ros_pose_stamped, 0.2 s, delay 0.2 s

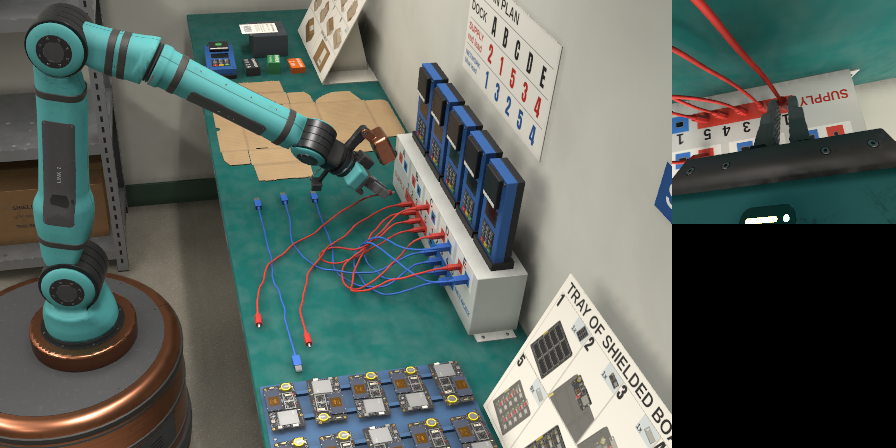R 781 -97 63, 74 6 -67, -8 100 0, 12. Base. Camera 305 -1656 1098, 19 80 -57, 98 -21 3
pose: {position: {x: 0.7814, y: -0.0971, z: 0.0626}, orientation: {x: -0.035, y: 0.913, z: 0.018, w: 0.406}}
gripper: {position: 0.0115}
base: {forward: 0.0000, left: 0.0000, turn_left: 0.000}

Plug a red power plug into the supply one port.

pose: {position: {x: 0.7969, y: -0.0983, z: 0.0509}, orientation: {x: -0.003, y: 0.913, z: 0.001, w: 0.408}}
gripper: {position: 0.0001}
base: {forward: -0.0001, left: 0.0000, turn_left: 0.000}
